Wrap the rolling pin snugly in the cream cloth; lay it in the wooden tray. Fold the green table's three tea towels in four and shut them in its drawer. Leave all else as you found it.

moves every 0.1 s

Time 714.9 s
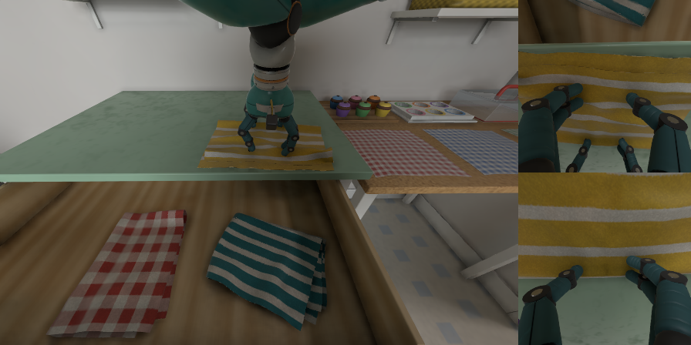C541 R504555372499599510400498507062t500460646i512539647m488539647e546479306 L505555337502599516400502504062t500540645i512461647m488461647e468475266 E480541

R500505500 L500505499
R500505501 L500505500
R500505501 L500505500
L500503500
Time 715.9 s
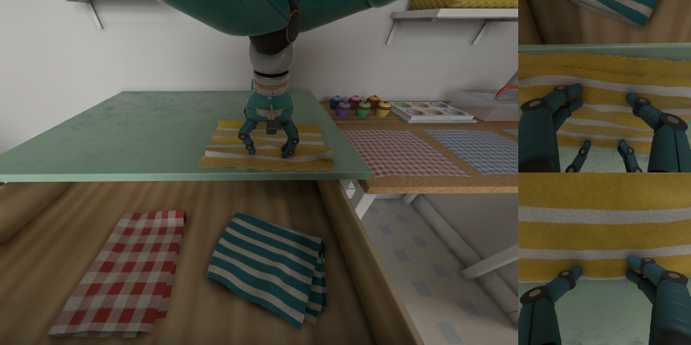C541 R504556373499599510400498507062t500459645i512539646m488539647e544480306 L505557337503599516400503503062t500540645i512462646m488461647e469477265 E480541

L499502496i500499501
Rt500501501i500501501 L499502496
L500502496499500501500
L500502496i500499501
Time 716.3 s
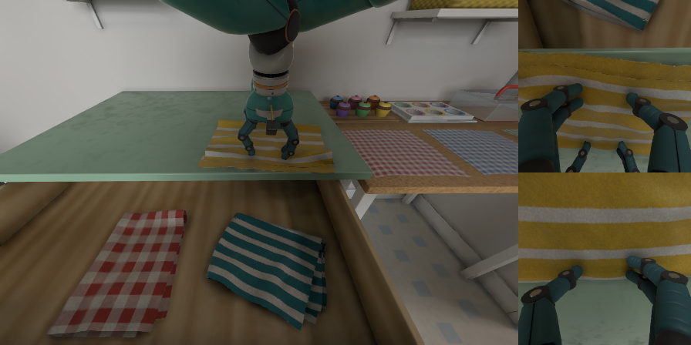C541 R504556373499599510400498507062t500460646i512539647m488539647e544480306 L505556335503599514400503503062t500540645i512461646m488461647e467476266 E480541

L500502496499501501500
hold
hold
Rt500503500i500498500m500498500 Lt500497500i500502501m500503500
Rt500507499i500495499m500495499 Lt500495500i500503500m500504500
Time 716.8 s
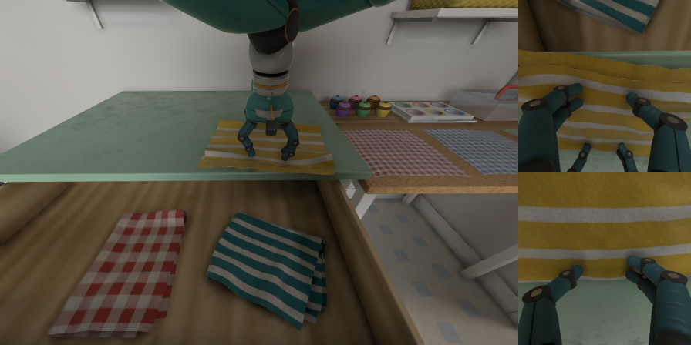C541 R504556373499599510400498507062t500460646i512539647m488538647e544480306 L505556334503599514400503503061t500540646i512461647m488461647e466476266 E480541

Rt500515497i500489498m500489498 Lt500498500m500502500
Rt500520496i500484498m500485498 Lt500495499i500505499m500504499
Rm500487498 Lt500498500i500503500m500503500
Rt500508499i500491500m500492499 Lt500496500m500503500
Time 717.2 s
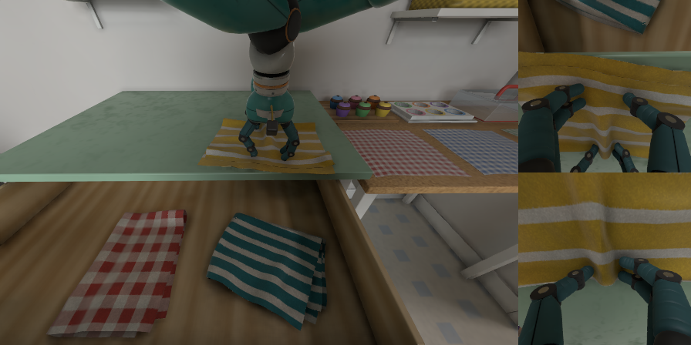C541 R504557373499599510400498507030t500478642i512526645m488525645e544480306 L505556334503599513400503503053t500535645i512464646m488466646e466476266 E480541

Rt500502501m500496500 Lt500489498i500509500m500509499
Rt500499502m500499501 Lt500482495i500515498m500513497
Rt500498502i500498501 Lt500500501i500502501m500501501
Rt500497501i500501501m500502501 Lt500507502i500500501m500497501
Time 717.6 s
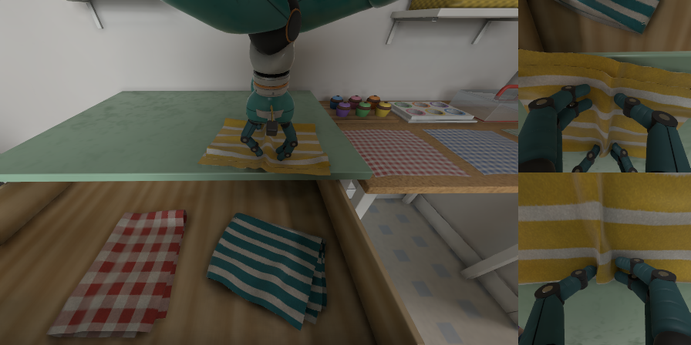C541 R504557373499599510400498507026t500480644i512523645m488522645e544480306 L505556334503599513400502503032t500522643i512472645m488475645e466476266 E480541

Rt500493501i500505501m500506501 Li500497502
Rt500490501i500507501m500508501 Li500497502
Rt500491501i500508501m500507501 Lm500499500
Rt500492501i500508501 Li500496501
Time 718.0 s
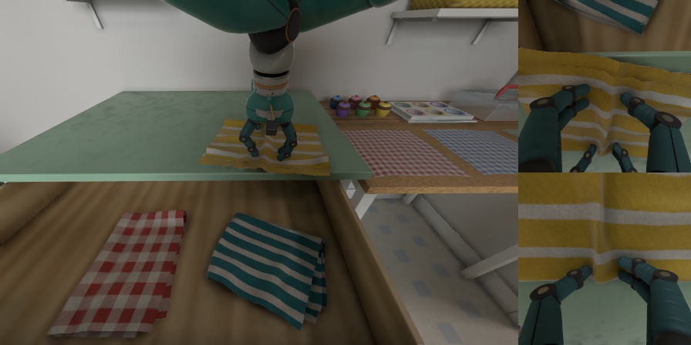C541 R504556373499599510400498507039t500472645i512526645m488528646e544480306 L505556334503599513400502503044t500531645i512472646m488470646e466476266 E480541

Rt500494501 Li500496501
Rt500495501i500506502 Li500495501
Rt500500501i500501502m500498500 Lt500497500i500499501m500502500
Rt500507499i500496500m500494499 Lt500496500i500503500m500503500
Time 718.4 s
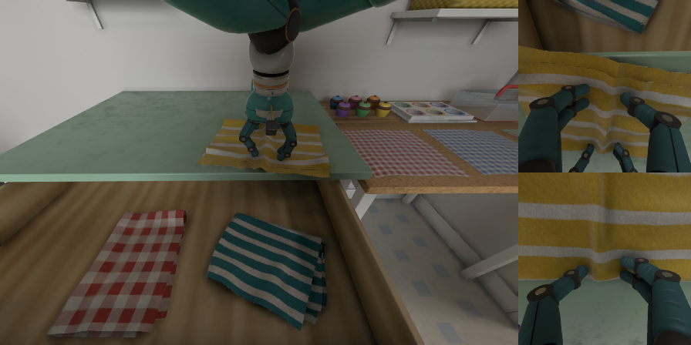C541 R504556373499599510400498507044t500468646i512529646m488529647e544480306 L505556334503599513400502503042t500530645i512471646m488471646e466476266 E480541

Rt500516496i500489498m500488497 Lt500498500i500501500m500502500
Rt500523493i500483496m500483496 Lt500495499i500504499m500504499
Rt500519494i500484496m500485496 Lt500497500i500502500m500503500
Rt500510497i500489498m500490498 Lt500494499i500504500m500505500
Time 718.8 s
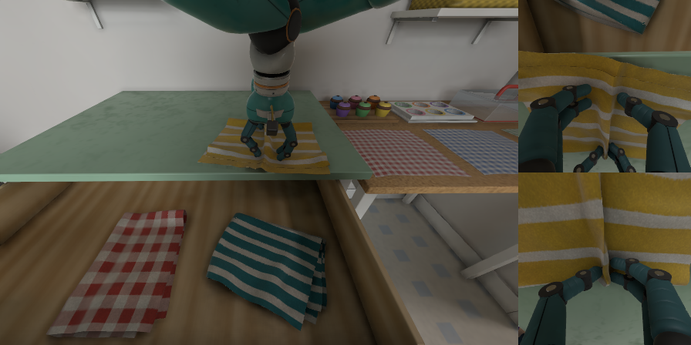C541 R504557372499599510400498507006t500490639i512514643m488513643e544480306 L505556334503599513400502503035t500526645i512473646m488474646e466476266 E480541

Rt500501502i500496501m500497501 L499502500500500501500t500486496i500511498m500510498
Rt500496504i500501502m500501502 Lt500481493i500516496m500515496
Rt500495504i500502502 Lt500487496i500512498m500511497
Rm500501502 Lt500497500i500505500m500504500
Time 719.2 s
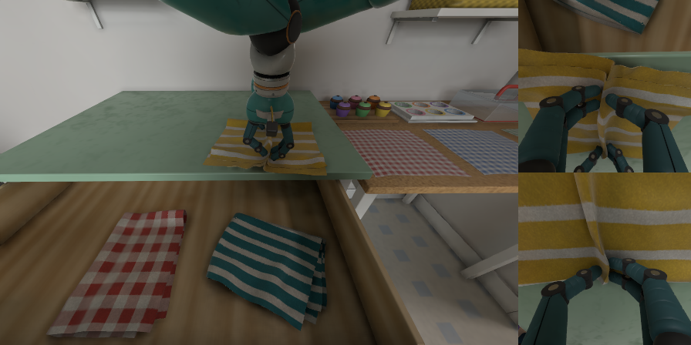C541 R504557373499599510400498507008t500487643i512512644m488512644e544480306 L505557334502599513400502503005t500509640i512487643m488487643e466476266 E480541

Ri500502502 Lt500502502
Rt500497501i500504502m500502501 Lt500504503i500498502m500497502
Rt500493502i500507502m500506501 Lt500508503i500494502m500494502
Rt500491502i500509502m500508501 Lt500511503i500492502m500492502
Ri500509502m500507501 Li500491502
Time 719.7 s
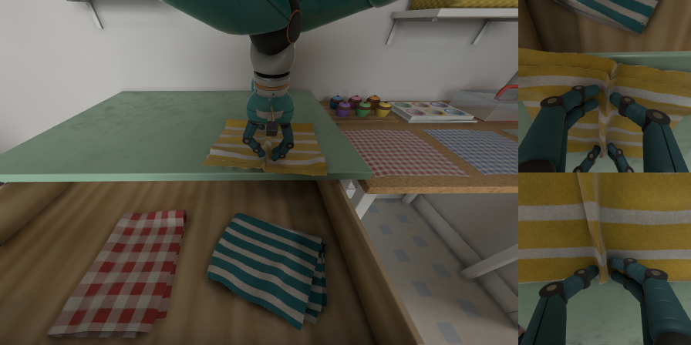C541 R504557373499599510400498507018t500482645i512515645m488518646e544480306 L505557334502599513400501503018t500518644i512484645m488482646e467476266 E480541

Rt500493501i500509502 Li500492503
Rt500494501i500508502 Lt500502501i500492503
Ri500507502m500501500
Ri500507502 Li500492502
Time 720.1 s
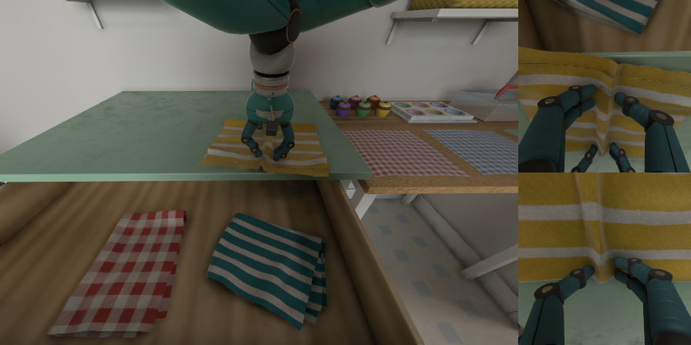C541 R504556373499599510400498507028t500476645i512520646m488522647e544480306 L505556334502599513400502503026t500523645i512481646m488479646e466476266 E480541

L501502501i500492502
Ri500507502 Li500492502
Li500492502
hold
Rt500502501i500502502m500498500 Lt500498500i500498502m500502500
Rt500506498i500497499m500494498 Lt500494498i500502500m500504499
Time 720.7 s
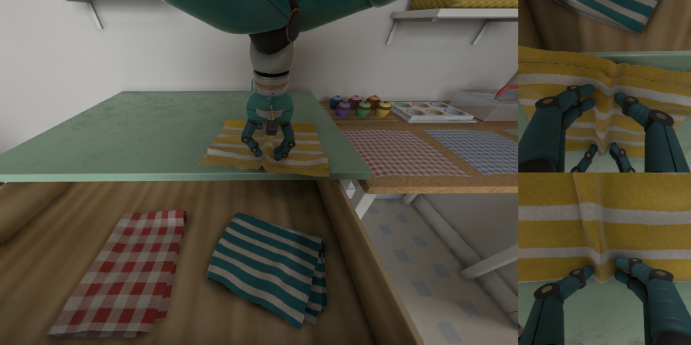C541 R504556373499599510400498507028t500476646i512521646m488522647e544480306 L505556334502599513400502503027t500522645i512478646m488479646e467476266 E480541

Rt500515495i500489497m500487496 Lt500487495i500509498m500509497
Rt500520492i500484495m500484494 Lt500483493i500513496m500513496
Rt500516493m500487495 Lt500486495i500512497
Rt500510497i500491498m500491498 Lt500489496i500510497m500510497
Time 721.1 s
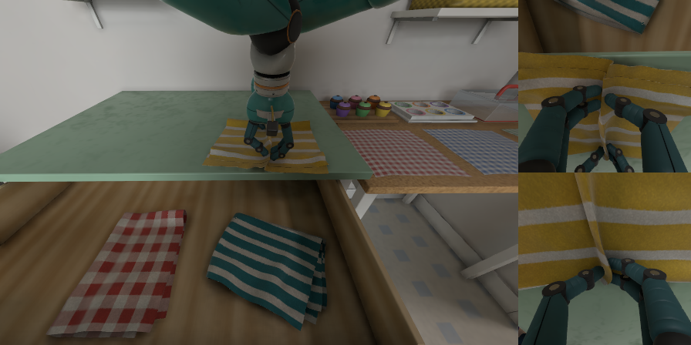C541 R504557372499599510400498507000t500492640i512509643m488509643e544480306 L505557334502599513400502503001t500507640i512489643m488490643e467476266 E480541

Rt500504500i500497500m500495500 Lt500495499i500505499m500506499
Ri500497500 Lt500498500i500503500m500503500
Ri500496500m500495499 Lt500498500
Rt500506498i500495499m500494498 Lt500496499i500505499m500504499
Rt500509497i500493498m500492497 Lt500491496i500508497m500508497
Rt500511495i500492497m500490496 Lt500489495i500510496m500510496
Rt500514494i500489496m500487495 Lt500488495i500511496m500511496
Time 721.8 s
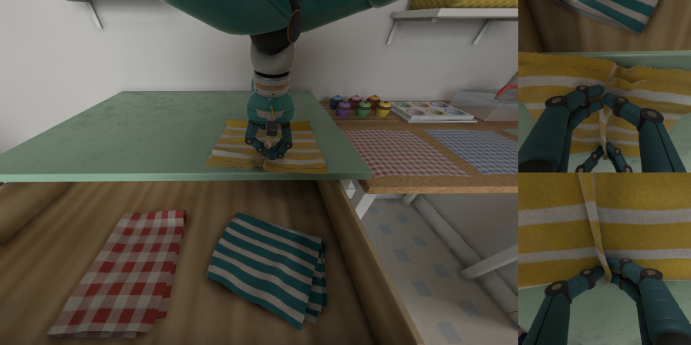C541 R504557373499599510400498507000t500492643i512508644m488508645e544480306 L505557334502599513400501503000t500506642i512491644m488492644e467476266 E480541

Rt500514493i500488495 Lt500487494i500511496
Rt500515493m500486494 Li500512495m500512495
Lt500487493
Lt500487494i500512495
Rt500514493m500486494 Lt500488494m500511495
Ri500489496m500487495
Rt500515492i500488495m500486493 Lt500487493m500512495
Rm500485493 Lt500486493i500513495
hold
Lm500513494
hold
hold
Lt500485492
hold
hold
hold
hold
Li500514494
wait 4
R500500500 L500500500
R500499500 L500498500
R500497500 L500497501
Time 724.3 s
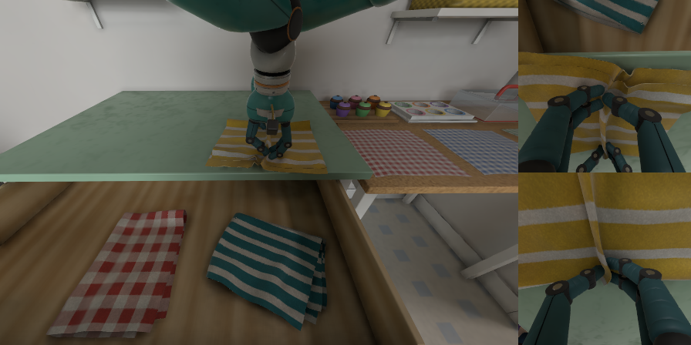C541 R504556372499599510400498507000t500492643i512508645m488508645e544480306 L505556334502599513400502503000t500505642i512492645m488492645e466476266 E480541

R500496500 L500496501m500514494
R500496500 L500495501
R500496500 L500495501
R500494500 L500494500
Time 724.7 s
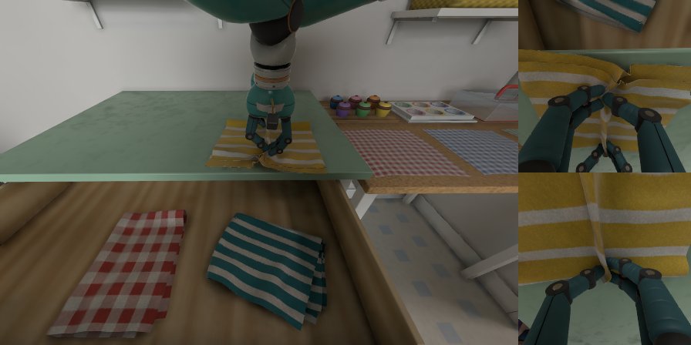C541 R504554372499599510400498507000t500492643i512508645m488508645e546479307 L505554335502599513400502503000t500505642i512492645m488493645e466474266 E480541

R501492500 L500492499
R501491500 L500491500e499490501
R500491499 L500491500
R500491499 L500490500
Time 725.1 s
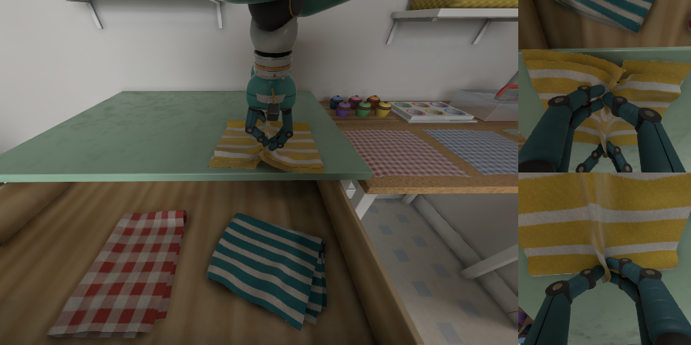C541 R504550372499599510400498507000t500492643i512508645m488508645e548476307 L505550334502599514400501503000t500505642i512492645m488493645e465471267 E480541

R500492499 L500490500
R500491500 L500491500
R500491500t500516492 L500492499
R500495500 L500494499
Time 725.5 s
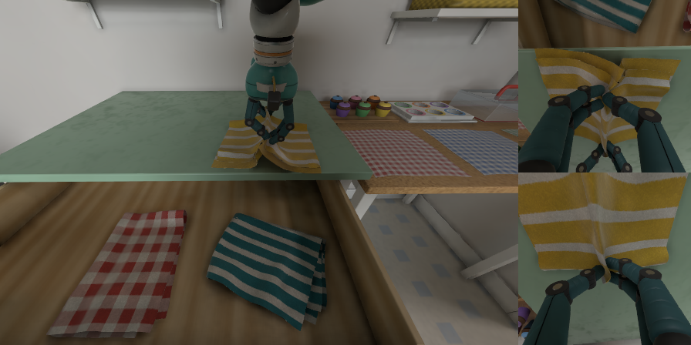C541 R504546372499599510400498507000t500492643i512508645m488508645e549474308 L505545334502599514400501503000t500505642i512492645m488493645e464468267 E480541

L500498500
L500501500
Ri500487494
R500500500
hold
R500498500 L500498500
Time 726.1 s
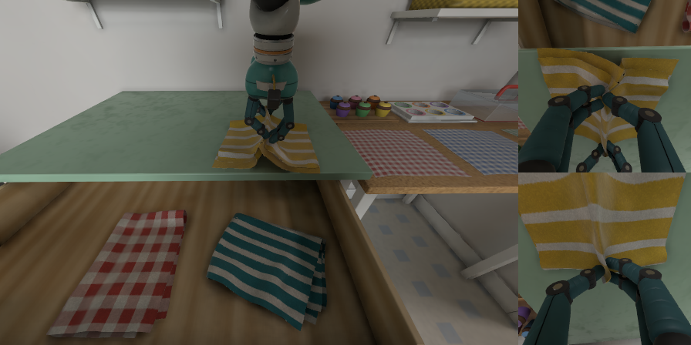C541 R504546372499599510400498507000t500492643i512508645m488508645e549474308 L505545334502599513400502503000t500505642i512492645m488493645e463467267 E480541

R500493500 L500493500
R500490499e503490502 L500489500499499500500
R500489499499499500500e502490502 L500489499
R500490499e502493501 L500489499
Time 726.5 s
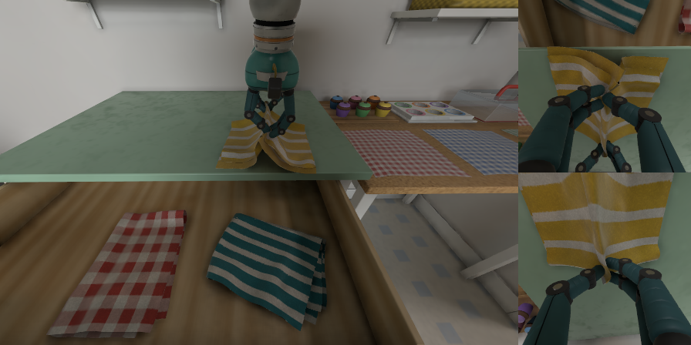C541 R504542372499599510400499506000t500492643i512508645m488508645e550470309 L505541334502599513400502503000t500505642i512492645m488493645e463465268 E480541

R500490499 L499489500
R500488500 L500488500499500500500
R500490499 L500490499
R500490499 L500489499
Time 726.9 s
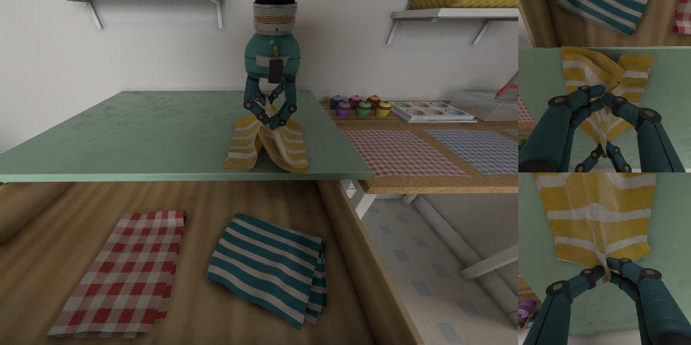C541 R504537372499600510400498506000t500492643i512508645m488508645e552468309 L505536334502599512400502503000t500505642i512492645m488493645e462462268 E480541

R500489500500499500500 L500488500
R500489500 L500489500
R500490499 L500490499499500500500
R500490499 L500489499
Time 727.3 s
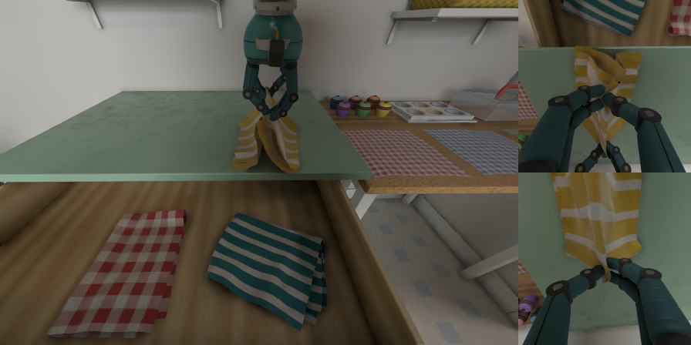C541 R504533372499600510400499505000t500492643i512508645m488508645e553465310 L505531334502599511400502503000t500505642i512492645m488493645e461459268 E480541

R500489499 L500488500
R500489500499499500500 L500489500499499500500
R500489500 L500489499
R500490499 L500489499
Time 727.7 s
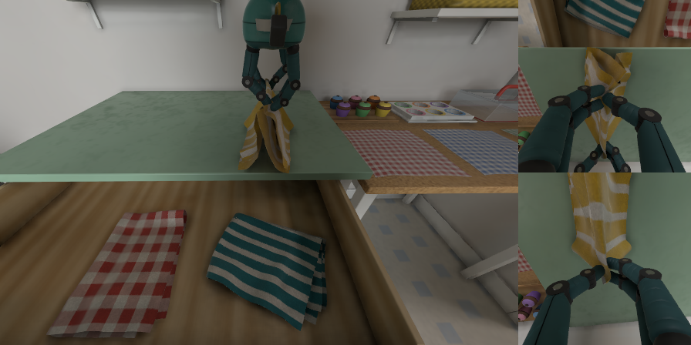C541 R504528371499600509400498505000t500492643i512508645m488508645e553463310 L505526334502599510400502502000t500505642i512492645m488493645e461457268 E480541

R500489499 L499489500
R500489500 L500489500
R500489500 L500489500499500500500e503491499
R500489499500499500500 L500489500e503491499
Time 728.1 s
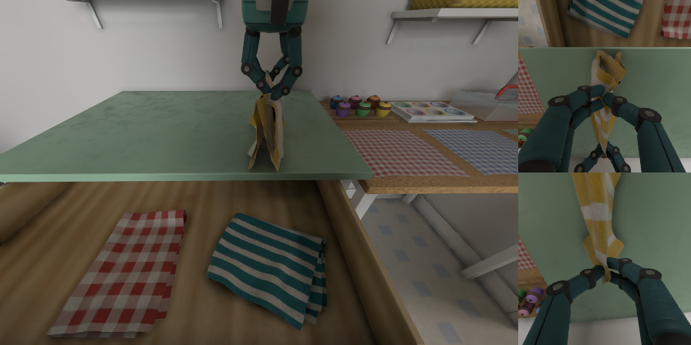C541 R504523371499600509400498505000t500492643i512508645m488508645e554460310 L505521333502600510400502502000t500505642i512492645m488493645e461453268 E480541

R500490499 L500488499
R500492499 L500491499
R500496500
hold
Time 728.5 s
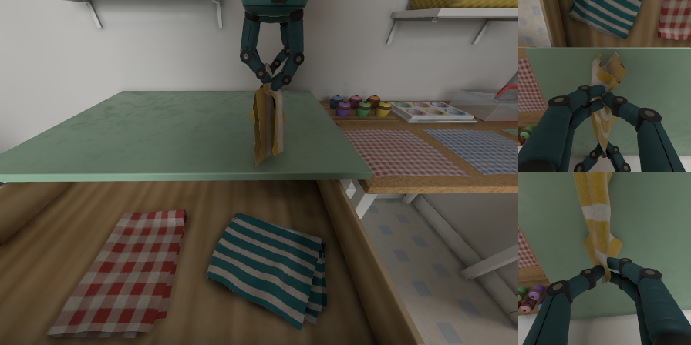C541 R504520371499600509400499504000t500492643i512508645m488508645e555459310 L505518333502600509400502502000t500505642i512492645m488493645e461451267 E480541

hold
hold
hold
hold
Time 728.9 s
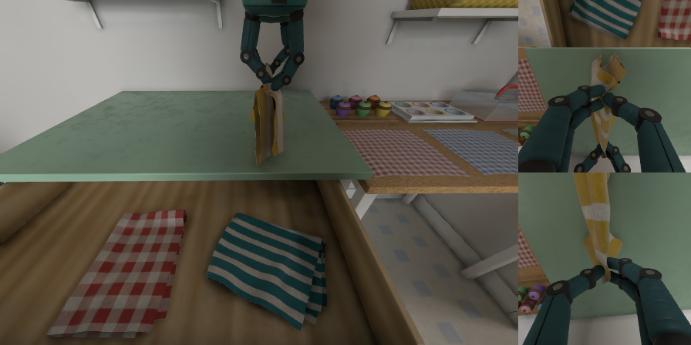C541 R504520371499600509400499504000t500492643i512508645m488508645e554459310 L505518333502600509400502502000t500505642i512492645m488493645e461451267 E480541

hold
hold
hold
hold
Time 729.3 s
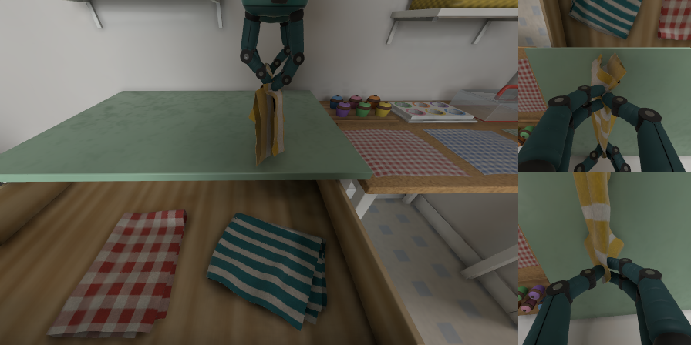C541 R504520371499600509400499504000t500492643i512508645m488508645e554459310 L505518333502600509400502502000t500505642i512492645m488493645e461451267 E480541

hold
hold
hold
hold
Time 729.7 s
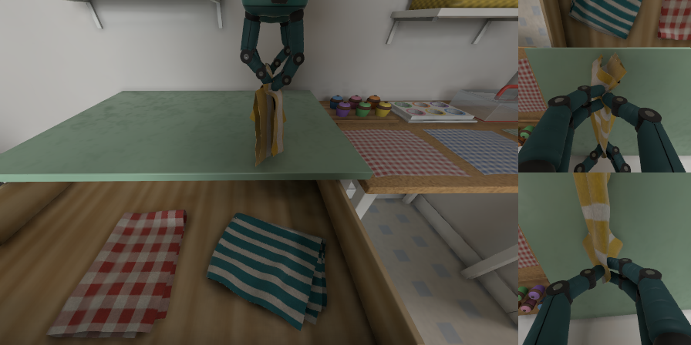C541 R504520371499600509400499504000t500492643i512508645m488508645e554459310 L505518333502600509400502502000t500505642i512492645m488493645e461451267 E480541

hold
hold
hold
hold
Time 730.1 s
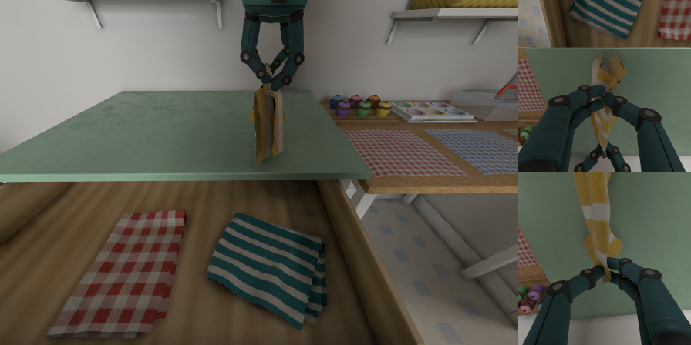C541 R504520371499600509400499504000t500492643i512508645m488508645e554459310 L505518333502600509400502502000t500505642i512492645m488493645e461451267 E480541

hold
R500498500 L499496500
R500497500 L499493500
R500496500 L500492500
R500497500 L501493500
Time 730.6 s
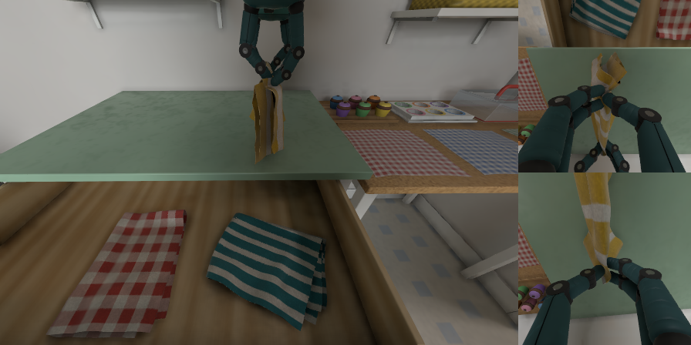C541 R504519371499600509400499504000t500492643i512508645m488508645e554458310 L505515333502600509400502502000t500505642i512492645m488493645e461450267 E480541

L500495500
hold
hold
hold
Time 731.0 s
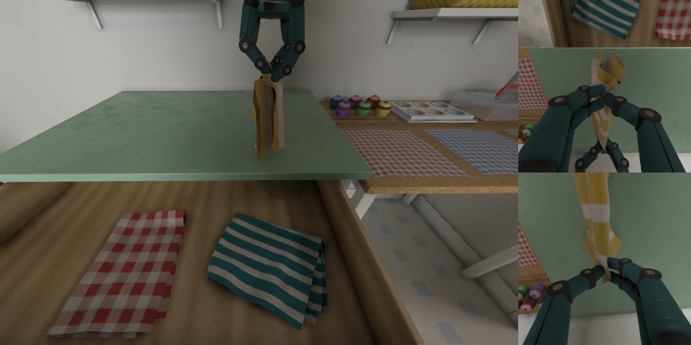C541 R504518371499600509400499504000t500492643i512508645m488508645e554458310 L505514333502600509400502502000t500505642i512492645m488493645e461449267 E480541

B500501500
B500504500
L500500500 B501507500
B501511500
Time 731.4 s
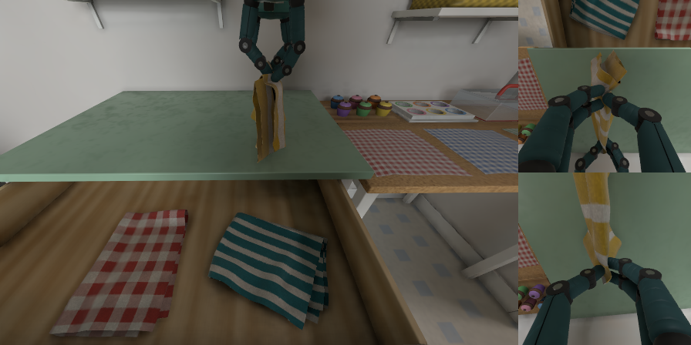C541 R504518371499600509400498504000t500492643i512508645m488508645e554458310 L505514333502600509400502502000t500505642i512492645m488493645e461449267 E480541

B502515500
B502518500
B502521500
B503524500
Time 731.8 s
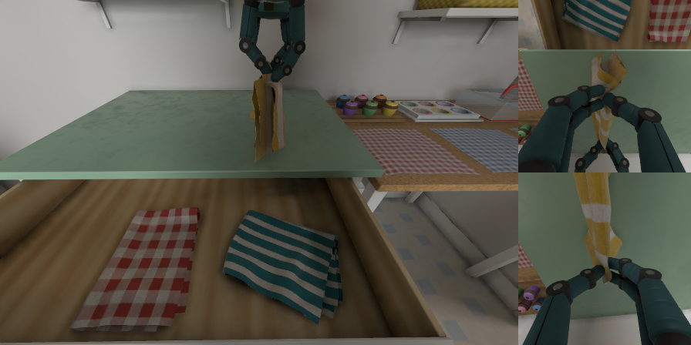C541 R504518371499600509400498504000t500492643i512508645m488508645e554458310 L505514333502600509400502502000t500505642i512492645m488493645e461449267 E480541

B503526500
B503529499
B504531499
B504533500
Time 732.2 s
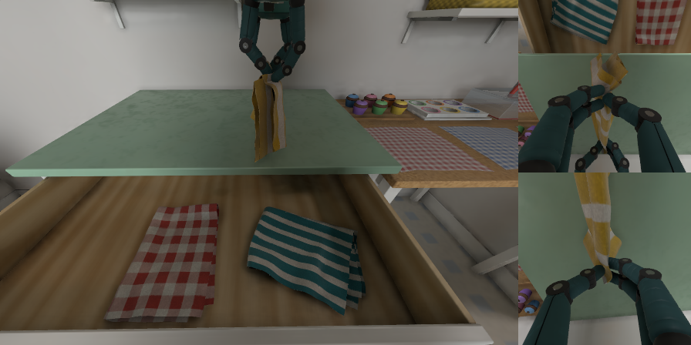C541 R504518371499600509400498504000t500492643i512508645m488508645e554458310 L505514333502600509400502502000t500505642i512492645m488493645e461449267 E480541

B504535500
B504536500
B504537500
B504538500
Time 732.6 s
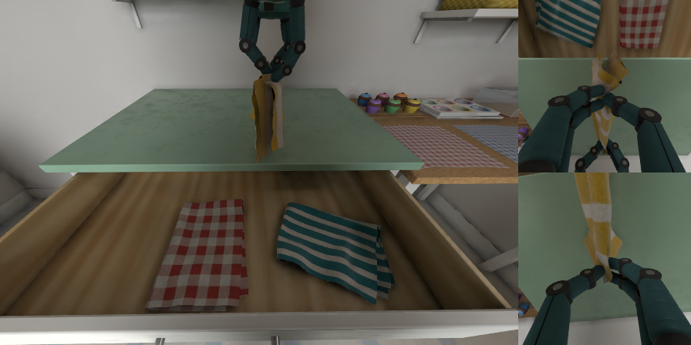C541 R504518371499600509400499504000t500492643i512508645m488508645e554458310 L505514333502600509400502502000t500505642i512492645m488493645e461449267 E480541

B504538500
B504538500
B504538500
B504537499
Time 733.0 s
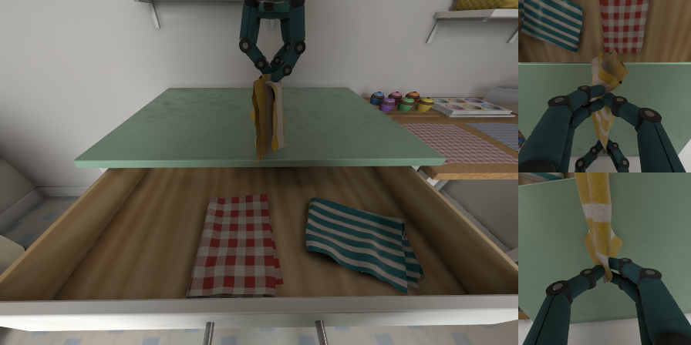C541 R504518371499600509400499504000t500492643i512508645m488508645e554458310 L505514333502600509400502502000t500505642i512492645m488493645e461449267 E480541

B504536499
B504535500
R501500500 B504533500
B504531500
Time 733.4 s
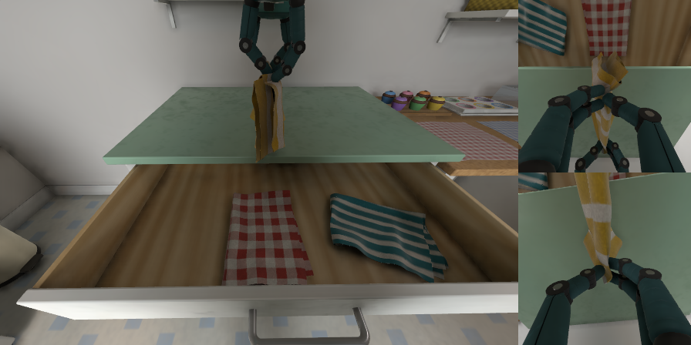C541 R504518371499600509400499504000t500492643i512508645m488508645e555458310 L505514333502600509400502502000t500505642i512492645m488493645e461449267 E480541

B503529500
B503526500
B503523500
B502520500
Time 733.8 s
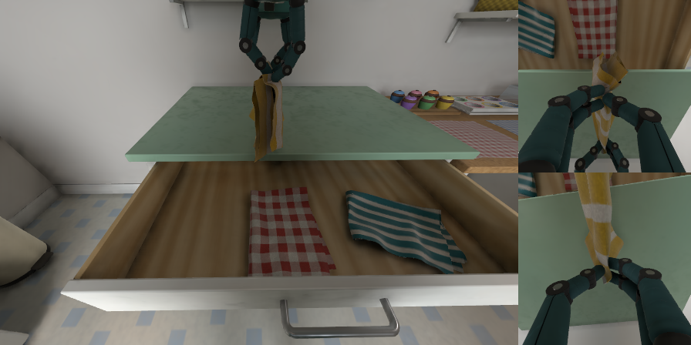C541 R504518371499600509400499504000t500492643i512508645m488508645e555458310 L505514333502600509400502502000t500505642i512492645m488493645e461449267 E480541

B502517500
B501514500
B501510500
B501507500
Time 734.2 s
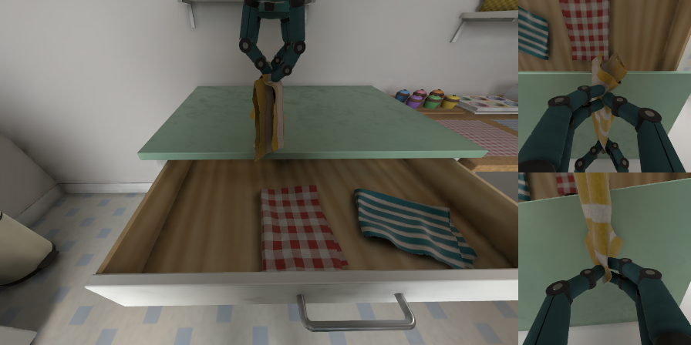C541 R504518371499600509400499504000t500492643i512508645m488508645e555458310 L505514333502600509400502502000t500505642i512492645m488493645e461449267 E480541

hold
hold
hold
hold
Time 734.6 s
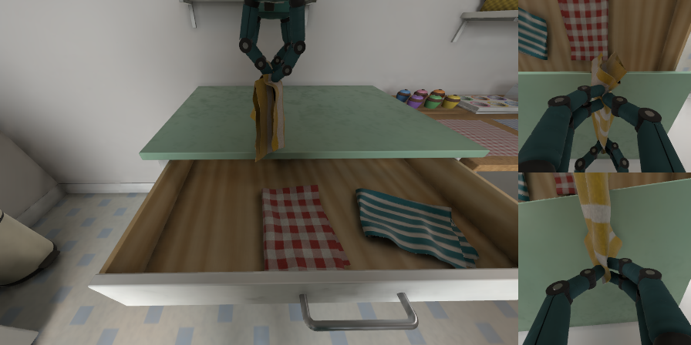C541 R504518371499600509400499504000t500492643i512508645m488508645e555458310 L505514333502600509400502502000t500505642i512492645m488493645e461449267 E480541

hold
hold
E503502
E521511
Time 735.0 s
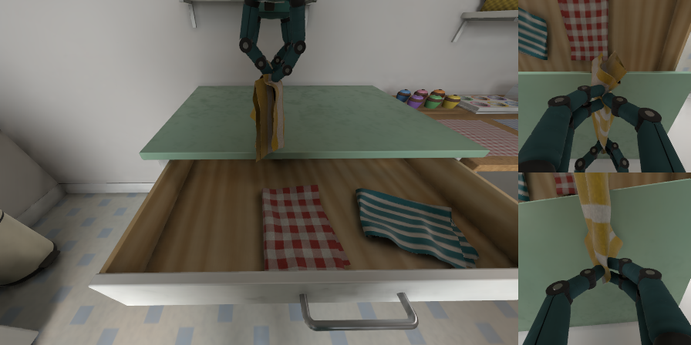C541 R504518371499600509400499504000t500492643i512508645m488508645e555458310 L505514333502600509400502503000t500505642i512492645m488493645e461449267 E480541

E548525
E571536
E574538
E554528
